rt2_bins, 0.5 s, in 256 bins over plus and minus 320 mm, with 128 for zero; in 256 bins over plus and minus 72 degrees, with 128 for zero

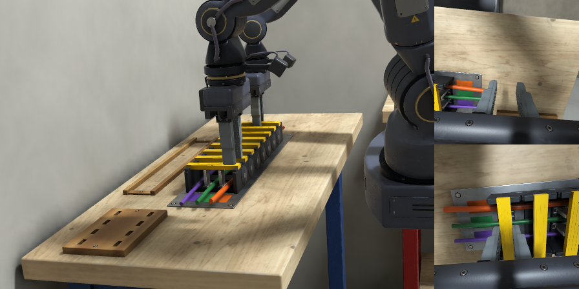R 450 -186 61, 0 0 -100, 1 100 0, 17. L 364 322 122, 0 0 -100, 1 100 0, 29. Base. Camera 42 1360 421, 31 -92 -25, -95 -30 -8

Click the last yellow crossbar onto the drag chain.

0 129 128 133 128 128 128 255 128 128 128 128 128 128 188 128 128 128
